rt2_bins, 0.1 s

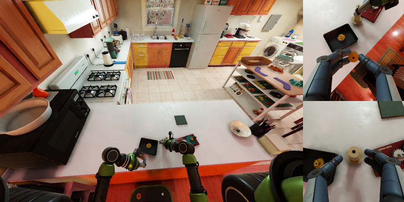R 452 -141 1011, 57 0 -82, 0 -100 0, 52, tips 0 -35 146, 12 34 147, -12 34 147. L 322 51 1079, 36 -45 -82, -76 -65 2, 16, tips 0 19 145, 12 -14 145, -12 -14 145. Base. Camera 127 10 1808, 69 -5 -72, -6 -100 1

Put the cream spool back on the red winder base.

0 131 128 124 128 128 128 149 128 128 128 128 128 128 128 128 128 128 128 128 128 128 128 254 128 128 128 128 128 128 128 128 128 128 128 128
